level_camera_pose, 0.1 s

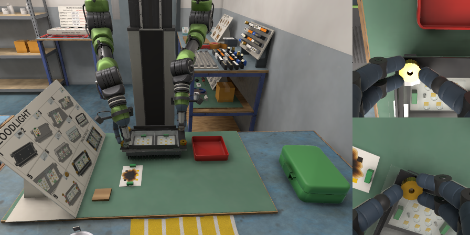R -191 502 688, 0 100 1, -53 -1 85, 15, tips 0 -18 145, 12 14 146, -12 14 145. L 27 501 798, 2 100 -1, -4 0 -100, 15, tips 0 17 144, 12 -15 146, -12 -15 145. Base. Camera 1347, 1 50 87, 100 -1 0
R452625422500600501447499585015t500500500i500500500m500500500 L507625449502600499496500400015t500500500i500500500m500500500 B500500500

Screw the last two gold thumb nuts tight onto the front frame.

R452625422499600500447499585001t500511496i500493497m500493497 L507625450501600500497500400000t500490497i500506498m500507498
